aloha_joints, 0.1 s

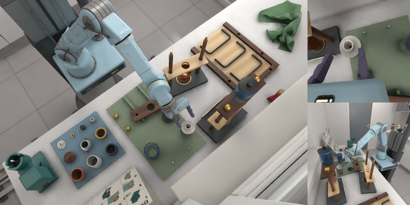R joints -35 35 -22 99 134 -5 69, 693 178 136, 74 1 -67, 0 -100 -1, 61. Torso joints 459. Base. Camera 853 -21 1055, -31 18 -93, 61 79 -5
[-0.612, 0.602, -0.383, 1.722, 2.332, -0.095, 1.209, 0.85, 0.459, 0.000, 0.000, 0.000]

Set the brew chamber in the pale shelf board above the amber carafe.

[-0.825, 0.673, -0.701, 1.788, 2.296, 0.137, 1.229, 1.00, 0.459, 0.000, 0.000, 0.000]
